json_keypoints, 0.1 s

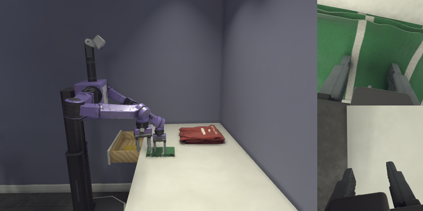R 376 -463 984, 0 0 -100, 99 12 0, 51. L 504 -133 817, -1 -5 -100, -99 14 0, 60. Base. Camera 343 -1547 1456, 11 97 -21, 99 -12 -3
{"right": {"points": [376.1, -463.1, 1103.8, 340.9, -467.4, 983.9, 411.0, -459.0, 983.8]}, "left": {"points": [505.1, -126.6, 936.6, 464.7, -127.1, 816.7, 543.9, -138.7, 816.8]}, "base": [0.0, 0.0, 0.000]}

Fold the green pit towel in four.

{"right": {"points": [376.3, -463.0, 1103.9, 341.0, -467.3, 984.0, 411.1, -458.9, 983.9]}, "left": {"points": [503.5, -125.6, 936.4, 463.1, -126.2, 816.5, 542.3, -137.8, 816.7]}, "base": [-0.1, 0.0, 0.000]}
